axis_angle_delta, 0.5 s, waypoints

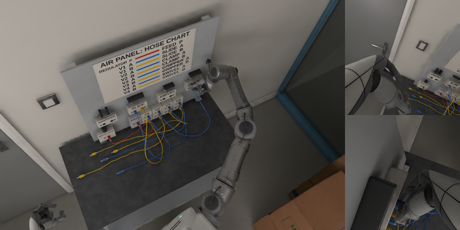R 639 -626 215, 50 68 -53, -14 -54 -83, 1, tips 18 39 122, 19 63 123, 7 48 68, -11 46 60. L 463 277 449, 15 -79 -59, -97 -24 8, 13, tips 16 -30 122, 18 -72 123, 7 -47 80, -11 -43 71. Base. Camera 10 137 1598, 36 -35 -87, -66 -75 2

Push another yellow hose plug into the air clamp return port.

right position: 0.0 0.1 0.0; gripper: 1.3; thumb: -0.1 -0.8 0.0; index: -0.1 0.8 0.1; middle: 0.0 -0.1 1.0; ring: 0.0 -0.2 0.9
left position: 0.0 0.0 0.0; rotation: -0.99 0.14 -0.08 0.1; gripper: 1.3; thumb: 0.0 0.0 0.0; middle: 0.0 0.0 0.0; ring: 0.0 -0.1 -0.1
base: 0.0 0.0 0.0
